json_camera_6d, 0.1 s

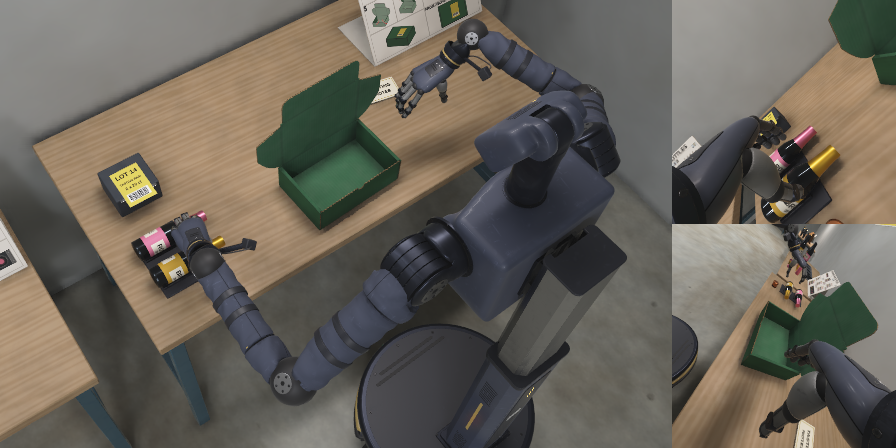R 224 -301 1965, -6 53 85, -90 33 -27, 96, tips 15 -12 123, 21 106 124, 4 106 126, -12 106 122, -28 104 102. L -325 41 1825, -16 28 95, 38 90 -20, 72, tips 15 -3 125, 21 -90 126, 4 -90 126, -13 -91 122, -27 -92 108. Base. Camera 2502, 4 -52 -86
{"right": {"position": [0.224, -0.301, 1.965], "rotation": [0.428, 0.782, -0.452, -0.902, 0.335, -0.274], "gripper": 0.096, "thumb": [0.015, -0.012, 0.123], "index": [0.021, 0.106, 0.124], "middle": [0.004, 0.106, 0.126], "ring": [-0.012, 0.106, 0.122], "little": [-0.028, 0.104, 0.102]}, "left": {"position": [-0.325, 0.041, 1.825], "rotation": [0.910, -0.327, 0.254, 0.380, 0.903, -0.200], "gripper": 0.072, "thumb": [0.015, -0.003, 0.125], "index": [0.021, -0.090, 0.126], "middle": [0.004, -0.090, 0.126], "ring": [-0.013, -0.091, 0.122], "little": [-0.027, -0.092, 0.108]}, "base": [0.000, 0.000, 0.000]}

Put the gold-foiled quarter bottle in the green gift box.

{"right": {"position": [0.224, -0.301, 1.965], "rotation": [0.428, 0.782, -0.452, -0.902, 0.335, -0.274], "gripper": 0.096, "thumb": [0.015, -0.012, 0.123], "index": [0.021, 0.106, 0.124], "middle": [0.004, 0.106, 0.126], "ring": [-0.012, 0.106, 0.122], "little": [-0.028, 0.104, 0.102]}, "left": {"position": [-0.351, 0.057, 1.820], "rotation": [0.847, -0.436, 0.303, 0.492, 0.859, -0.142], "gripper": 0.072, "thumb": [0.015, -0.003, 0.125], "index": [0.021, -0.090, 0.126], "middle": [0.004, -0.090, 0.126], "ring": [-0.012, -0.091, 0.122], "little": [-0.027, -0.092, 0.108]}, "base": [0.000, 0.000, 0.000]}
